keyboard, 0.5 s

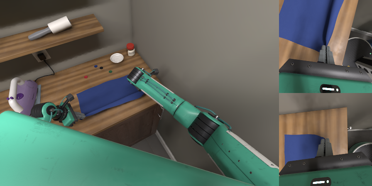R 53 722 513, 32 90 31, 59 7 -81, 2. L -306 722 331, 40 87 30, 57 2 -82, 2. Camera 1637, 0 83 55, 100 0 0

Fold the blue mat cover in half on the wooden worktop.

R> d1 r1 L> a1 r1 s1
